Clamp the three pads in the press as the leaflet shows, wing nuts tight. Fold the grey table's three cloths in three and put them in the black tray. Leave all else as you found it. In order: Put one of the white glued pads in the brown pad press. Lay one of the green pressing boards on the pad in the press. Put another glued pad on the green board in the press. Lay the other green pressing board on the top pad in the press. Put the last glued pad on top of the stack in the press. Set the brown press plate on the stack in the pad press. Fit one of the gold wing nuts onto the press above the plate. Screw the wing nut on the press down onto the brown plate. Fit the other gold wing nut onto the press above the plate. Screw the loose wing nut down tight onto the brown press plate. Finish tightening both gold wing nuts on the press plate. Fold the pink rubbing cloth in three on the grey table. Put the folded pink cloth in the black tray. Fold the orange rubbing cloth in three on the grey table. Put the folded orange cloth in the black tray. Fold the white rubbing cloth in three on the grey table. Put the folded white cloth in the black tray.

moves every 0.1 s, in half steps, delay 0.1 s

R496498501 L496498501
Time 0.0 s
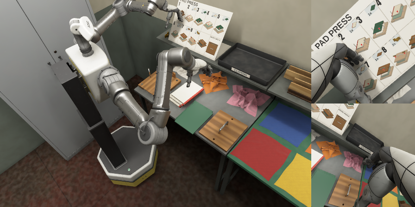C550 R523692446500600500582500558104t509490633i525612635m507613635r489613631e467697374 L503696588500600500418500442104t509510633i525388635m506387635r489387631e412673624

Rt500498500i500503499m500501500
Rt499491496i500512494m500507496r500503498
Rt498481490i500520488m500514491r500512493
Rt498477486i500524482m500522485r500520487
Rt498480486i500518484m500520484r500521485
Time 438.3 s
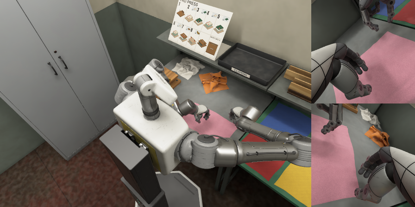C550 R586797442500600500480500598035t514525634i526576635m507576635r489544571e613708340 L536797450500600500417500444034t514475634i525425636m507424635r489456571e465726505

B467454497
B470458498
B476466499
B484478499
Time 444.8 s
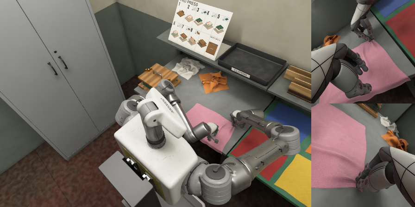C550 R588813453500600499451500587000t517542636i525552635m508552635r489546561e603710361 L546800424500600500442500418030t515472635i525426636m507426635r489456572e479738471

R514488513t503526490 L525510494500480500500
R517494517t503526490 L527510494500478500500
R521498520t503526490 L527510494500478500500
R523498522t503526490 L525510496500480500500e527512474
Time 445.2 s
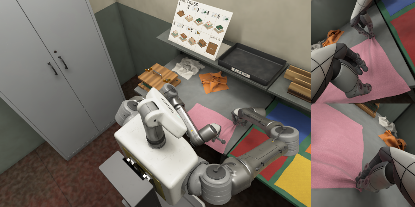C550 R591811455500600500451500587000t517542636i525552635m508552635r489546560e602712361 L551802423500600500454500411030t515473635i525426636m507426635r489456572e482741467

R523496522t503526490 L523510498500480500500
R519496519t503526490 L519508497500482498500
R517498517t503526490 L517508495500486498500
R514498514t503526490 L517506497502486500500
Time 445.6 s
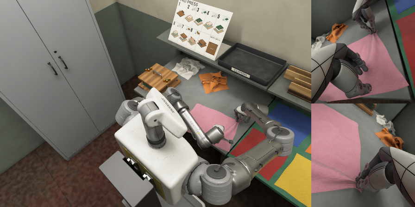C550 R596811460500600500451500587000t517542636i525552635m508552635r489546560e598718365 L557805423500600499468499405030t515473635i525426636m507426635r489456572e488745461

R512498512t503526490 L515506496502488500500
R509498510t503526490 L512504498500490500500
R503498505t503526490 L507502497500494498500
R500496502t503526490
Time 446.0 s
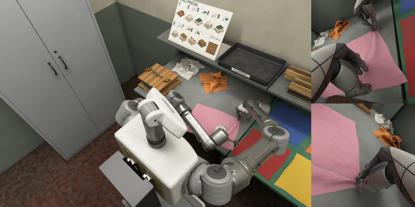C550 R599812463500600500451500587000t517542636i525552635m508552635r489546560e596720367 L560806422500600499476499403030t515473635i525426636m507426635r489456572e490747457

Rt503526490
Rt503526490 L498498500500500500500
Rt503526490
Rt503526490
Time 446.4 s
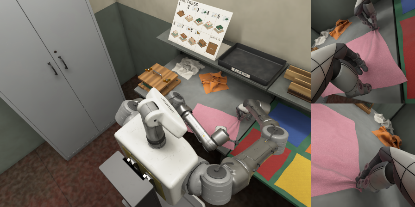C550 R599811464500600500451500587000t517542636i525552635m508552635r489546560e596720368 L560806422500600500476500403030t515473635i525426636m507426635r489456572e490747457

Rt503526490
R499496496t503526490
Rt503526490
Rt503526490
R496498497t503526490
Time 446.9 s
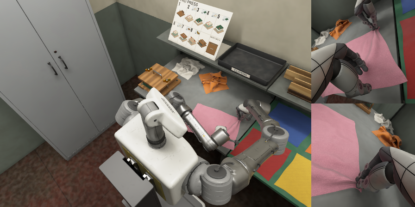C550 R599811463500600500451500587000t517542636i525552635m508552635r489546560e596720367 L560806422500600500476500403030t515473635i525426636m507426635r489456572e490747457

Rt503526490
Rt503526490 L500500500
Rt503526490 L506502501500502500500
Rt503526490 L512506500
Rt503526490 L518508501500502500500
Rt503526490 L520510501500502500500
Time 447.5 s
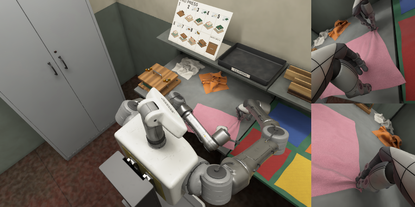C550 R599811463500600500451500587000t517542636i525552635m508552635r489546560e596720367 L562808422500600500475500403030t515473635i525426636m507426635r489456572e491746457

Rt503526490 L518510501500504500500
Rt503526490 L516510503
Rt503526490 L514508502500502498500
Rt503526490 L508508499e509494497
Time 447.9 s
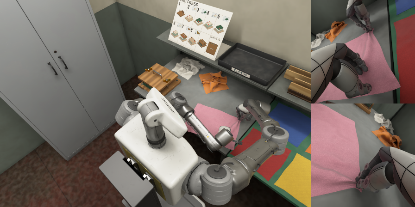C550 R599811463500600500451500587000t517542636i525552635m508552635r489546560e596720367 L566810423499600500473500404030t515473635i525426636m507426635r489456572e493746455

Rt503526490 L502510498
Rt503526490 L500510500
Rt503526490 L498510500
Rt503526490 L498508498
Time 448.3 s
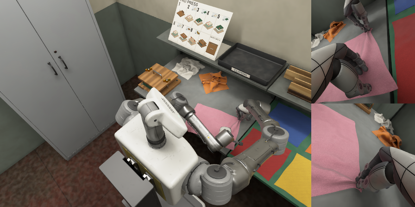C550 R599811463500600500451500587000t517542636i525552635m508552635r489546560e596720367 L567812423500600500473500404030t515473635i525426636m507426635r489456572e494746455

Rt503526490 L498506498
Rt503526490 L496504501
Rt503526490 L491502505
Rt503526490 L486502510
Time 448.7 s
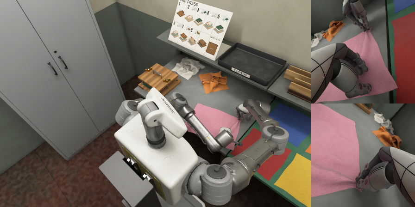C550 R599811463500600500451500587000t517542636i525552635m508552635r489546560e596720367 L567813423500600500473500404030t515472634i525426636m507426635r489456572e493747455

Rt503526490 L482502513
Rt503526490 L477502514
Rt503526490 L475502516i501499500
Rt503526490 L473502518
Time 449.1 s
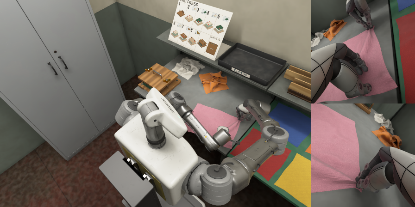C550 R599811463500600500451500587000t517542636i525552635m508552635r489546560e596720367 L563813426501600500473500404030t515472634i525426636m507425635r489456572e489747457

Rt503526490 L473502518t500501500
Rt503526490 L475502516t500501499e485494518
Rt503526490e494498509 L480502513
Rt503526490 L482502513
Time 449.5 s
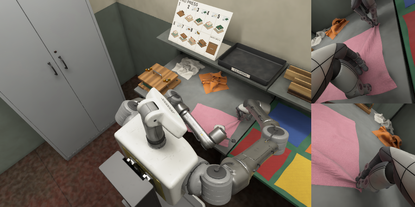C550 R599811463500600500451500587000t517542636i525552635m508552635r489546560e596720367 L559813429501600500473500404031t515473634i526426635m507425635r489456572e486747460

Rt503526490 L482502511i499500500
Rt503526490 L485500508i499501499m500501499
Rt503526490 L491494505t500495499i499504499m500504499r500500498
Rt503526490 L498486500t501490498i499506499m500506498r500500497
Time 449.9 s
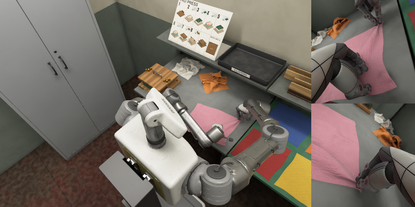C550 R599811463500600500451500587000t517542636i525552635m508552635r489546560e596719368 L556813431500600500473500404029t515472633i525427635m507427635r489456571e483746463

Rt503526490 L503480492t501485497i499507499m500507498r500500497
Rt503526490 L507480485t500490498r500500497
Rt503526490 L511486482500498500500t498509502i501494501m500495502r500500503
Rt503526490 L514492480500496500500r500500503
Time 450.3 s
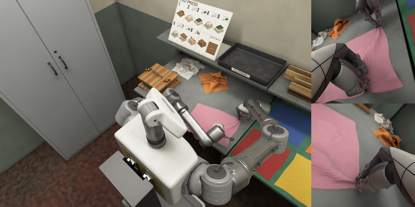C550 R599811463500600500451500587000t517542636i525552635m508552635r489546560e596719368 L558810429500600500473500404014t517462632i525432634m507432633r489456568e485746462

Rt503526490 L514494480m500494502
Rt503526490 L511494482500498500500
Rt503526490 L511494486500498500500e518496487
Rt503526490 L508496487500498500500e516496490
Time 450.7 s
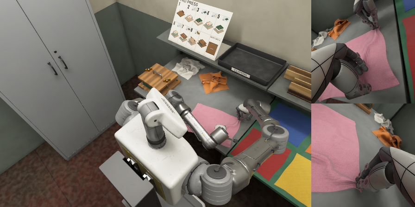C550 R599811463500600500451500587000t517542636i525552635m508552635r489546560e596719368 L561809425500600500475500403031t515473634i526426635m507426635r489456571e489746458

Rt503526490 Le509498493
Rt503526490
Rt503526490
Rt503526490
Rt503526490
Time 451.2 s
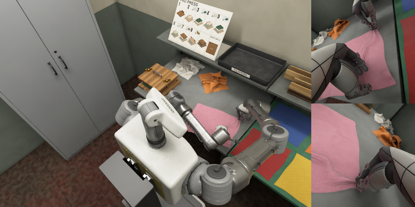C550 R599811463500600500451500587000t517542636i525552635m508552635r489546560e596719368 L562809424500600500476500403031t515473634i526426635m507426635r489456571e490746458

Rt503526490
Rt503526490 L507500495500498500500
Rt503526490 L516500490500496500500
Rt503526490 L524500488500496500500
Rt503526490 L529500487500496500500
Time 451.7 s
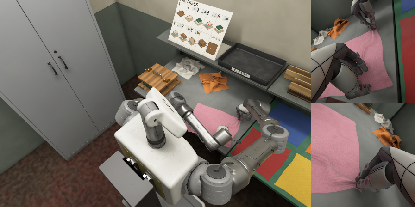C550 R599811463500600500451500587000t517542636i525552635m508552635r489546560e596719368 L564809423500600500478499403031t515473634i526426635m507426635r489456571e491747456

Rt503526490 L528500489500496498500
Rt503526490 L524500488500496498500
Rt503526490 L520502489
Rt503526490 L516506490500498500500e519496485
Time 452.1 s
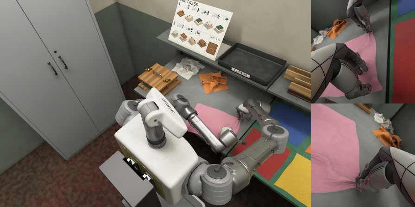C550 R599811463500600500451500587000t517542636i525552635m508552635r489546560e596719368 L570810421500600500480500402031t515473634i526426635m507426635r489456571e497747450

Rt503526490 L509510495
Rt503526490 L503510496
Rt503526490 L500510500
Rt503526490 L498510500
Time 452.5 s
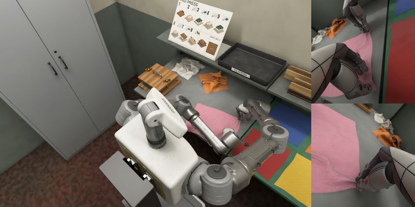C550 R599811463500600500451500587000t517542636i525552635m508552635r489546560e596719368 L572812420500600500481500402031t515473634i526426635m507426635r489456571e498747449

Rt503526490 L498508500
Rt503526490 L498506500
Rt503526490 L498504500
Rt503526490
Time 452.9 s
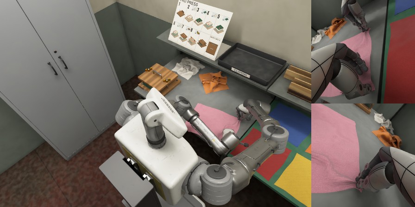C550 R599811463500600500451500587000t517542636i525552635m508552635r489546560e596719368 L572813420500600500481500402031t515473634i526426635m507426635r489456571e498748448

Rt503526490 Lm500499500
Rt503526490
Rt503526490 Lt500498500m500501500
R495496495t503526490 Lt501496500i500503500m500504500
R491496490t503526490
R490496488t503526490 Lt501497500i500503500m500504500
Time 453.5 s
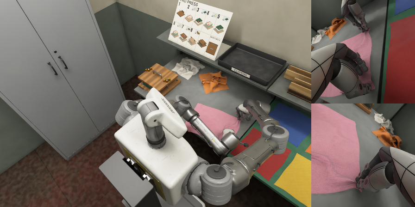C550 R599811462500600500451500587000t517542636i525552635m508552635r489546560e597718367 L572813420500600500481500402025t515470634i526428635m507429635r489456571e498748448

R490496488t503526490 Lt500497500i500503500m500504500
R489496490t503526490 Li500503500m500504500
R489496490t503526490 L496504499t500497500m500504500
R491496492t503526490 Lt500497500i500503500m500504500
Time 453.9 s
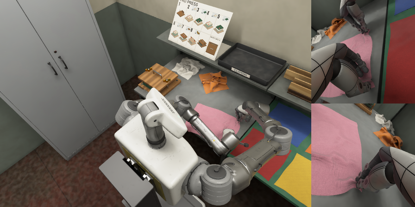C550 R597811461500600500451500587000t517542636i525552635m508552635r489546560e599717365 L572813420500600500481500402019t516468634i525432635m507434635r489456571e498748448

R493496493t503526490 Lt500497500m500504500
R495498493t503526490 Lt500497500i500503500m500504500
Rt503526490 Lt501497500m500504500
Rt503526490 Lt501497500i500503500m500504500
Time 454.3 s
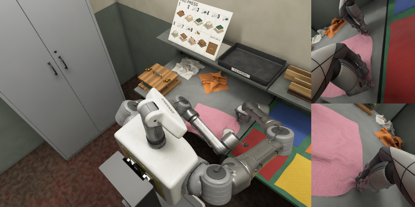C550 R596811460500600500451500587000t517542636i525552635m508552635r489546560e600716364 L572813420500600500481500402012t516465634i525435635m507439635r489456571e498748448

R496498499t503526490 Lt501497500m500504500
Rt503526490 Lt501497501i500502501m500505501
Rt503526490 Lt500497500i500502501m500505500
Rt503526490 Lt501496500i500503501m500505500
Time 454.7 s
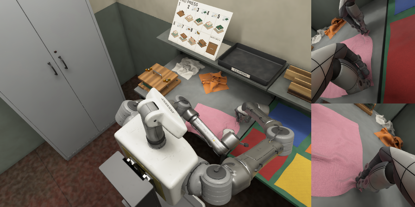C550 R596811460500600500451500587000t517542636i525552635m508552635r489546560e600716364 L572813420500600499481500402005t516462635i525438635m507444636r489456571e498748449

Rt503526490 Lt501495500i500504500m500505500
Rt503526490 Lt501495500i500505500
Rt503526490 Lt501494500i500505500
Rt503526490 Lt500498499i500505500m500501499
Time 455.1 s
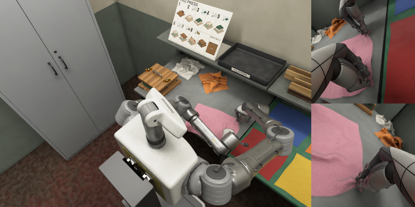C550 R596811460500600500451500587000t517542636i525552635m508552635r489546560e600716364 L572813420500600500481500402000t517461635i525443636m507446636r489456571e498748449

Rt503526490 Li500506499
Rt503526490 Lt501489497i499504498m499506497
R498494498t503526490 L498502500t502481495i498506497m499510496r500500497
R497488495t503526490 L496494501t503475491i497508496m498512494
